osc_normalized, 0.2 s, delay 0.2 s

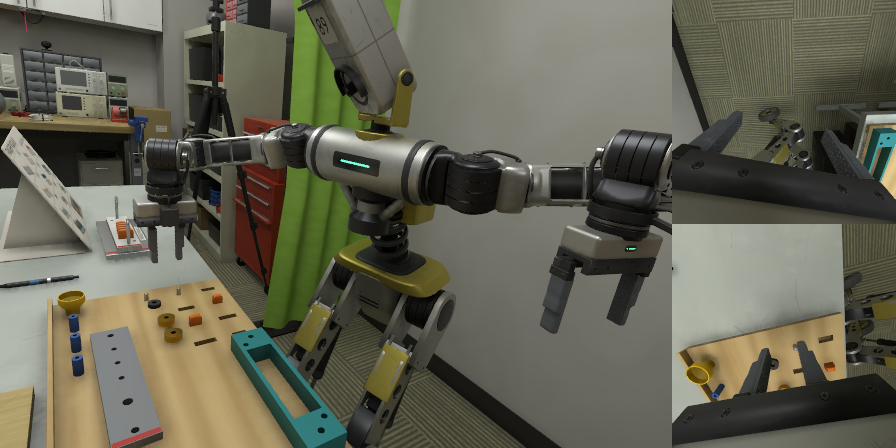R 376 -260 97, -1 0 -100, -97 26 1, 37. L 169 450 206, 0 0 -100, 86 -51 0, 110. Base. Camera 743 481 441, -74 -60 -30, -65 75 11

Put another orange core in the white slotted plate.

[0.041, 0.272, -0.039, 0.000, 0.000, 0.000, 0.33, 0.000, 0.000, 0.000, 0.000, 0.000, 0.000, -1.00, 0.000, 0.000, 0.000]
